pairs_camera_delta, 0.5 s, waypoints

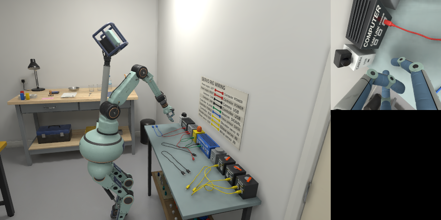R 75 86 1957, 49 80 35, -86 52 2, 32, tips 0 28 102, 19 11 147, -18 11 147. Base. Camera 795, 3 -95 -32

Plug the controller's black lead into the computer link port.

position x=+44 y=+62 z=-167 rotation rx=-2.5 ry=+20.6 rz=+7.3 grip=-1 thumb thumb_x=+0 thumb_y=+0 thumb_z=-1 index index_x=+1 index_y=-1 index_z=+0 middle middle_x=+0 middle_y=+0 middle_z=+0 | base forward=+0 left=+0 turn_left=+0.0
